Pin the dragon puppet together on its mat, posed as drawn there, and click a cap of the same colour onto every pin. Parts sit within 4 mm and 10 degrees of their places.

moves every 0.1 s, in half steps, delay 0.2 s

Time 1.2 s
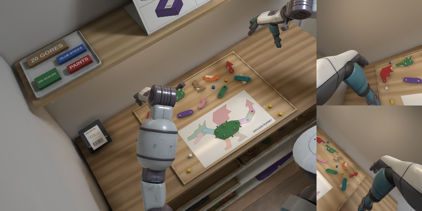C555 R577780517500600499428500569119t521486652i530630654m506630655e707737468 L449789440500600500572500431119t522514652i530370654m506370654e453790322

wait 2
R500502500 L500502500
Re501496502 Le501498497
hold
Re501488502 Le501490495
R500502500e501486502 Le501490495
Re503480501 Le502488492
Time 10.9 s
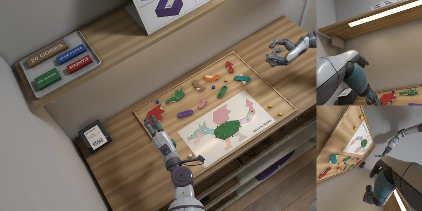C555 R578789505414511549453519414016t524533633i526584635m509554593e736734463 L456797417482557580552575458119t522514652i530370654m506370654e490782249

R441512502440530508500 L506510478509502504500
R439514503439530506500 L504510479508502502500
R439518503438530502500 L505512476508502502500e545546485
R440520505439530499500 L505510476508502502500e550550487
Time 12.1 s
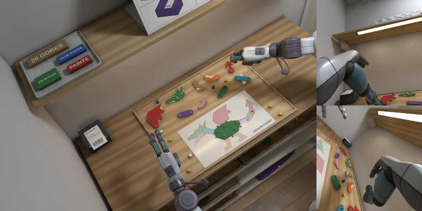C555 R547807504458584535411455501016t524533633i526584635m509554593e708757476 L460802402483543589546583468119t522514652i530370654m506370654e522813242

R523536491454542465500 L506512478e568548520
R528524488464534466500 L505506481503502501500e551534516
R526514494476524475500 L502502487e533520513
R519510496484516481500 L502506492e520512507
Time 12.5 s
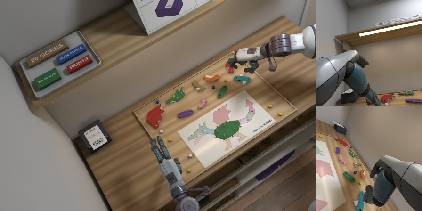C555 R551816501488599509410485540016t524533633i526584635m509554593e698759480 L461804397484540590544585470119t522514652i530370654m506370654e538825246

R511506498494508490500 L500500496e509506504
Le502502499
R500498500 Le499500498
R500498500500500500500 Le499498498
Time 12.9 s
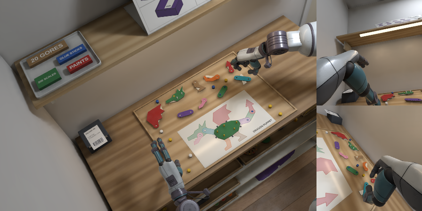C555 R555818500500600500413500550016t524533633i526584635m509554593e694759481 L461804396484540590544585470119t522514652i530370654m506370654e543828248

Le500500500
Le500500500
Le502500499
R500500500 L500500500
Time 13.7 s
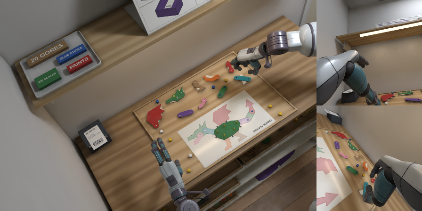C555 R555818500499600500413499550016t524533633i526584635m509554593e694759481 L461805396485540590544585470119t522514652i530370654m506370654e543828248

L492504498 B514526491
B516531491
B518534490
B518535489
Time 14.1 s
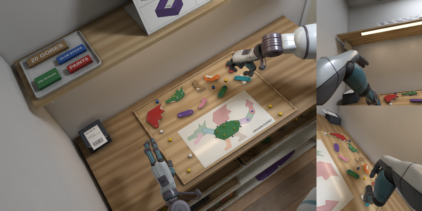C555 R548817498499600500414499552016t524533633i526584635m509554593e688759477 L452804396486540591543585469119t522514652i530370654m506370654e533828246

B519536488
B518535489
B517533490
B515529491
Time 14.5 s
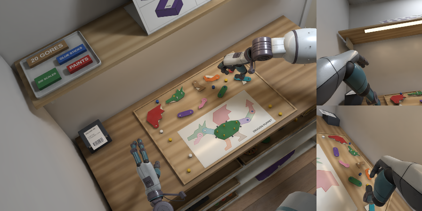C555 R538817495500600500416499554016t524533633i526584635m509554593e677759470 L438804396489540591542585468119t522514652i530370654m506370654e514828244

B513525492
B510519494
B507513496
B504506498
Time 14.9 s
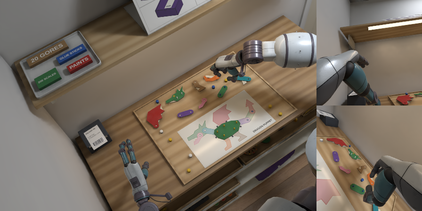C555 R529817493500600500417500556016t524533633i526584635m509554593e667759464 L427805396492540591542585467119t522514652i530370654m506370654e499828243

hold
hold
hold
hold
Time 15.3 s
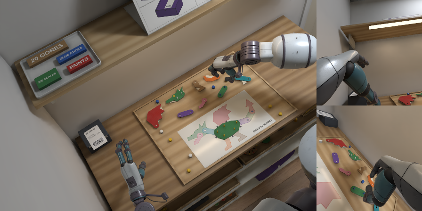C555 R527817493500600500418500557016t524533633i526584635m509554593e664759462 L425805397492540591541585467119t522514652i530370654m506370654e494828243

hold
hold
hold
hold
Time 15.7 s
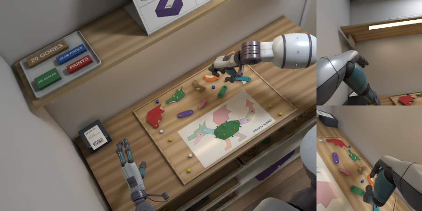C555 R527817493500600500418499557016t524533633i526584635m509554593e664759462 L425804397492540591541585467119t522514652i530370654m506370654e494828243

R499508494
R494518490
R493540488
R496558493
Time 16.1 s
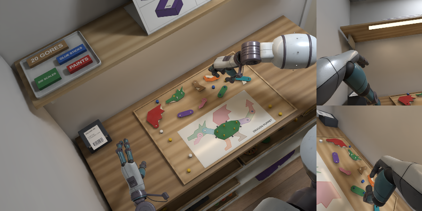C555 R527818492499600500418499557016t524533633i526584635m509554593e664759462 L425804397492540591541585467119t522514652i530370654m506370654e494828243

R501570497
R501564502
R501552502
R499534498500500500500
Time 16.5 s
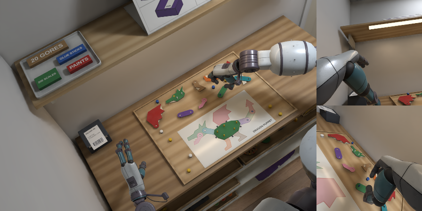C555 R527830491500600500418500557016t524533633i526584635m509554593e663763461 L425804397492540591541585467119t522514652i530370654m506370654e494828243

R499518498
hold
hold
hold
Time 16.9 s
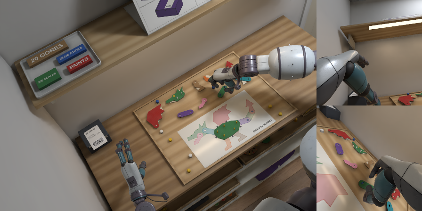C555 R526837491500600500418500557016t524533633i526584635m509554593e662767460 L425804397492540591541585467119t522514652i530370654m506370654e494828243

R496506493
R491514489500502500500
R491528489
R497538495e492512498
R499538498e495508499
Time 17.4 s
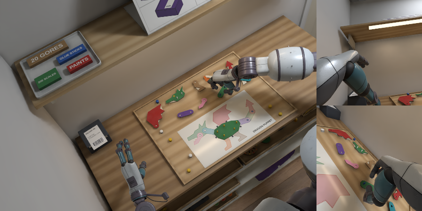C555 R525839489500600500418500557016t524533633i526584635m509554593e661768460 L425804397492540591541585467119t522514652i530370654m506370654e494828243

R500526500t500502500i500499500
Rt500505500i500495500
R499504498
Ri501495500
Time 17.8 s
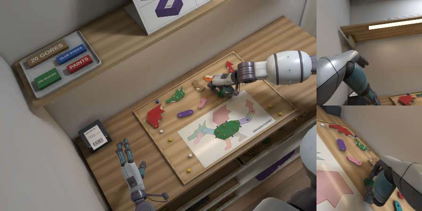C555 R525845489500600500418500558015t524534633i526583635m509554593e660770460 L425804397492540591541585467119t522514652i530370654m506370654e494828243

Ri501495500
Rt500498499i500499499
Rt500500498i500498498m500500496
Ri500499499
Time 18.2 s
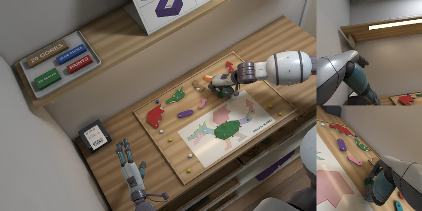C555 R525845488500600500418500558010t524536634i526578636m509554593e660770460 L425804397492540591541585467119t522514652i530370654m506370654e494828243

Rt500504499i500498500m500500496
R500496500m500500496
R500484500t500503500m500500496
R502468496i501497499m500500496
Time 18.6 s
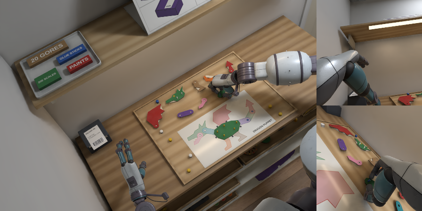C555 R525845489500600500418500558010t524536633i526578635m509554588e660770460 L425804397492540591541585467119t522514652i530370654m506370654e494828243

R517458478i501496499m500500497
R532456456m500501497
R550472436
R558488422
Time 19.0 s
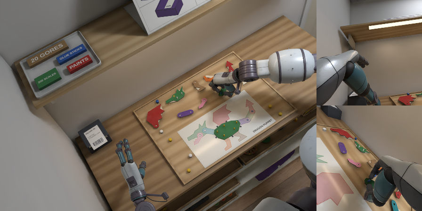C555 R527839486500600500418500558010t524536633i527578635m509554583e662768460 L425804397492540591541585467119t522514652i530370654m506370654e494828243

R562500417499498498500
R561500418t501504499e558470480
R563502419e555466479
R562506420
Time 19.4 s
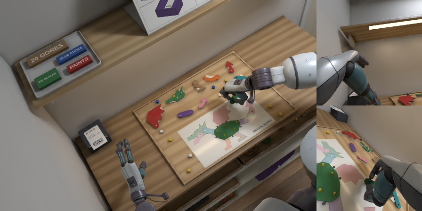C555 R538836472500600501418499557010t524536633i527577635m509555582e675763456 L425804397492540592541585467119t522514652i530370654m506370654e495828243

R555520428
R543532442
R526538466
R509534488
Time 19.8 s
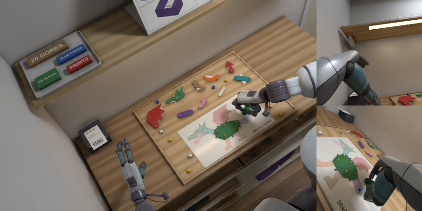C555 R552838454500600501418500557009t524537633i527577635m509555582e686758451 L425804397492540592541585467119t522514652i530370654m506370654e495828243

R499520498
hold
hold
hold
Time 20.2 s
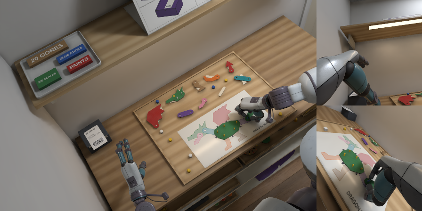C555 R554844451500600500418500557009t525537633i527577635m509555582e687759450 L425804397492540591541585467119t522514652i530370654m506370654e494828243

R501502502
R501504502
R501508502500498500500
R500510500
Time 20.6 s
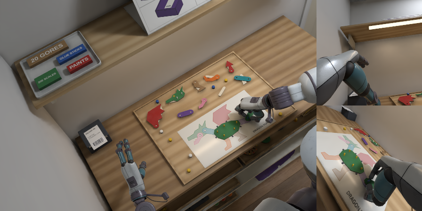C555 R554844451500600500418500557009t525537633i527577635m509555582e687759450 L425804397492540591541585467119t522514652i530370654m506370654e494828243

R500510500
R500506500
Rt500501500i500499500
Rt500499500i500501500
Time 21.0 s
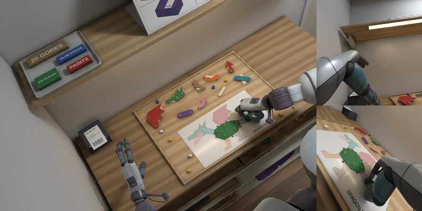C555 R554846451500600500417500556009t525537633i527577635m509555582e687760449 L425804397492540591541585467119t522514652i530370654m506370654e494828243

hold
Rt500498500i500502500
Rt500496500i499505500m500499505
Ri499505500m500500507
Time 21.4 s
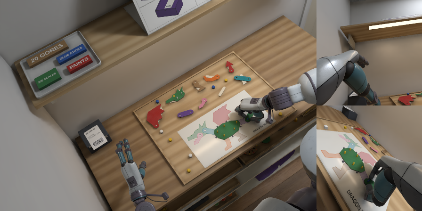C555 R554846451500600500417500556010t524536634i527578635m509555582e687760449 L425804397492540591541585467119t522514652i530370654m506370654e494828243

Rm500500507
Rm500500506
R500496500
R499482498
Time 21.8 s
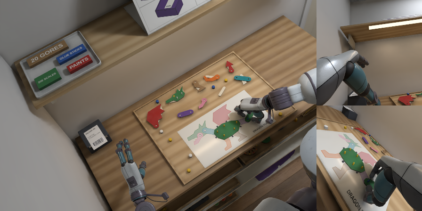C555 R554846451500600500417500556016t524533633i526583636m509555589e687760449 L425804397492540591541585467119t522514652i530370654m506370654e494828243

R494466501500502500500t500499500i500502500m500500501
R473454513500506500500t500495500i499505500
R447454529500508500500t500492501i499508499
R422468541500510500500e430536532
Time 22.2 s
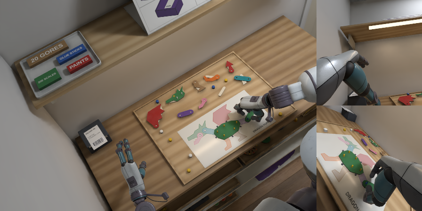C555 R553841452500600500418500557017t524532633i526584636m509554592e687759450 L425804397492540592541585467119t522514652i530370654m506370654e494828243

R407488548500514500500t500497500e411550534
R400498552500516500500t500499499i500501500e402556530
R400498552500514500500e400554524
R402500551500514500500e398546520
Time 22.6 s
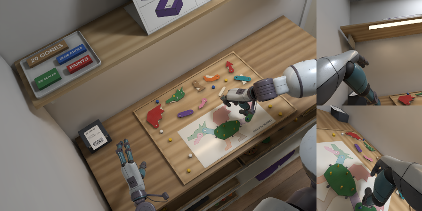C555 R536836460500600500423500564028t524525634i525591635m509555593e675765455 L425805397492540591541585467119t522514652i530370654m506370654e494828242

R404502550503514501500e396542517
R402500551503516501500e397536514
R402502551503516501500
R400500552503514501500
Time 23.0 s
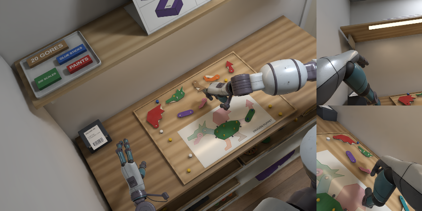C555 R516836471501600499430501571028t524525633i525592635m509555593e653775460 L425804397492540591541585467119t522514652i530370654m506370654e494828243

R400500552503514501500
R403500552501516502500e393514503
R402500551501516502500e393506500
R408502549503514501500
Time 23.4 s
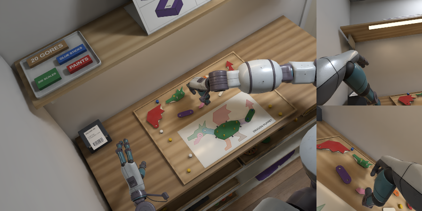C555 R495836481501600499438501579028t524525633i525592635m509555593e631781461 L425804397492540591541585467119t522514652i530370654m506370654e494828242

R417500544503514501500
R439502534503512501500
R458502523503508501500
R479502512
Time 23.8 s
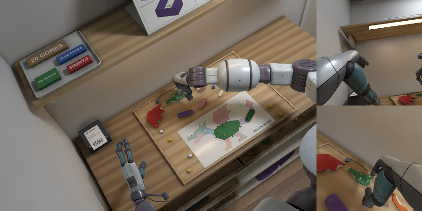C555 R476836491501600499447502585028t524525633i525592635m509555593e609782460 L425805397492540591541585467119t522514652i530370654m506370654e494828242

hold
hold
R502502499501500502500
hold
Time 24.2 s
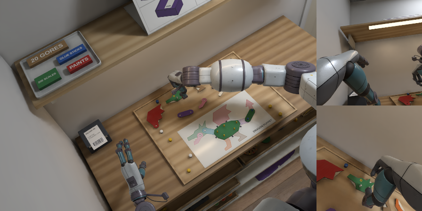C555 R472836493501600500449501586028t524525633i525592635m509555593e602782459 L425804397492540591541585467119t522514652i530370654m506370654e494828243

R492506495
R486514492
R487532494
R494542497500502500500e493510492
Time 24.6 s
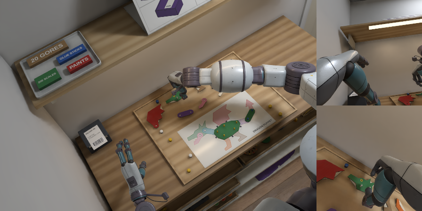C555 R471837492500600500449500586028t524525633i525592635m509555593e602783459 L425804397492540591541585467119t522514652i530370654m506370654e494828243

R500538500
R501526502t500502500i500499500
R502516499t500505500i500495500
R499506498
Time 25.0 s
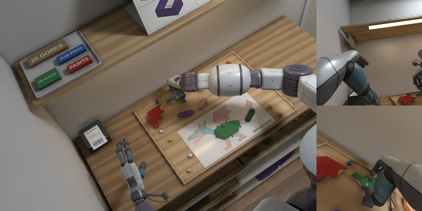C555 R470844492500600500449500586028t524525633i525591635m509555593e600785458 L425804397492540591541585467119t522514652i530370654m506370654e494828243

Rt500504500i501495500
Rt500499500i500499500
Rt500501499i500498499m500500498
Rt500502499i500498499m500499496
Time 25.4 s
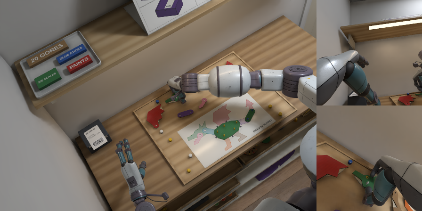C555 R470845491500600500449500586023t524528634i525588635m509555593e600785457 L425804397492540591541585467119t522514652i530370654m506370654e494828243

Rt500503499i500497499
Rt500503499m500500496
R500498500t500503499m500500496
R502484499m500500496
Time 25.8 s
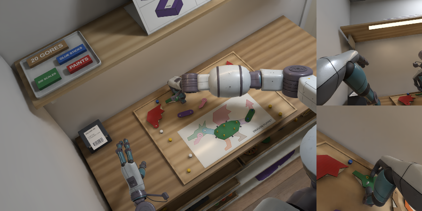C555 R470845491500600500449500586022t524528633i525587635m509554589e600786457 L425804397492540591541585467119t522514652i530370654m506370654e494828243

R503468494m500500496
R512458472
R524460446
R537474425e538502505
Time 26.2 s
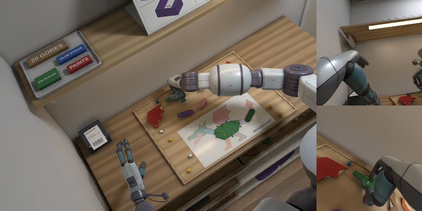C555 R470841490500600500449500586022t524529633i525587635m509554583e600785458 L425804397492540592541585467119t522514652i530370654m506370654e494828243

R542488410e540508502
R545498404e539516496
R544502402e535520493
R545502404e531518493
